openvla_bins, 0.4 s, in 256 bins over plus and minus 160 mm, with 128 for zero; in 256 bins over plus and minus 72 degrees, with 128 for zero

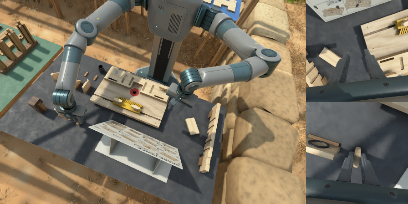R -419 104 938, -13 47 87, 98 21 3, 19. L 109 37 855, -13 47 87, -86 -50 14, 40. Base. Camera 1748, 13 -47 -87

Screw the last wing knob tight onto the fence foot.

131 119 111 128 128 128 0 128 128 128 128 128 128 80 128 128 128
